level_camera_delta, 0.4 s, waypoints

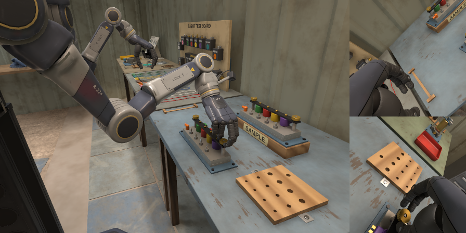R 135 338 561, 0 100 0, 43 0 -90, 25, tips 15 26 124, 24 65 126, 6 65 125, -10 43 56, -22 42 51. L -138 172 963, 0 100 0, -99 0 -16, 32, tips 15 -23 124, 23 -71 126, 6 -70 125, -10 -41 66, -21 -39 59. Base. Camera 425, -2 41 91, 100 5 0

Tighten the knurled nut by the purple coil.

R500500500500396500504t500499500i500504500m500503500r500498508l500498505 L500500499500500500499t500500500i500499500m500499500r500500500l500500500 B500500500
